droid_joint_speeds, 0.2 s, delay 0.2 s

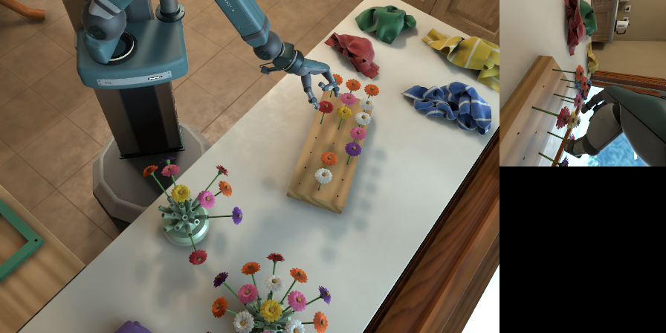R joints -70 33 114 -25 -64, 297 578 173, 69 32 -65, -43 90 -1, 40, tips 15 9 124, 15 84 126, 7 44 74. Torso joints 618. Base. Camera 1047 192 1177, -49 11 -87, 18 98 3

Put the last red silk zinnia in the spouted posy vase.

[0.00, 0.00, -0.01, 0.00, 0.00, 0.59, 0.000, 0.000, 0.000, 0.000, 0.000, 0.000, 0.000, 0.000, 0.000, 0.000, 0.000, 0.000, 0.00]
